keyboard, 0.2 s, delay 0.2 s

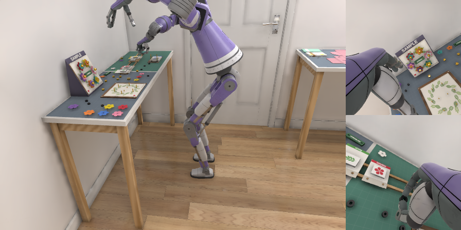R -250 456 1814, -4 100 1, -94 -4 35, 4, tips 18 33 107, 18 59 108, 7 44 67, -10 41 60. L -265 166 1286, 0 100 0, 99 0 -16, 96, tips 15 12 123, 21 -106 124, 4 -106 125, -13 -107 122. Base. Camera 1346, -2 48 88, 100 5 0

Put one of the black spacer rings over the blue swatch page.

R> d17 f2 w31 e8 x3
